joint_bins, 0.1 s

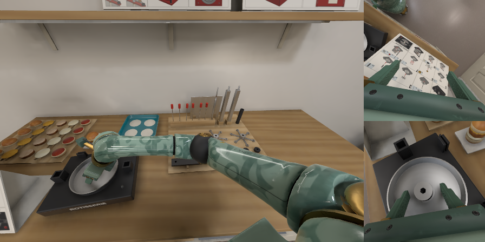R joints 68 -4 -77 74 71 -71 -147, 495 188 970, 28 52 -81, 88 -47 1, 70. L joints 124 63 -95 50 149 -151 48, 450 601 1245, 0 0 -100, -1 100 0, 110. Torso joints 380. Base. Head -23 39. Camera 131 -32 1429, 72 -30 -63, -38 -92 0

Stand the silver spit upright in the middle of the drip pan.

130 134 129 138 132 122 133 163 128 128 128 128 128 128 128 255 128 128 128 128 128 128
